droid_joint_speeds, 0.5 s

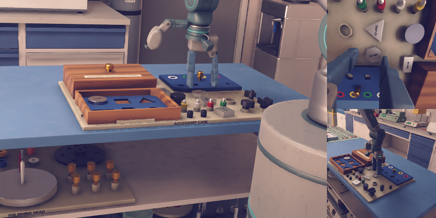R joints -32 43 101 0 36 24, 508 299 55, 1 1 -100, -14 99 1, 57. Torso joints 236. Base. Camera -906 343 455, 94 2 -33, 5 -100 8

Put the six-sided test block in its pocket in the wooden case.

[0.01, 0.03, -0.01, 0.01, -0.02, -0.03, 0.38, 0.000, 0.000, 0.000, 0.000]
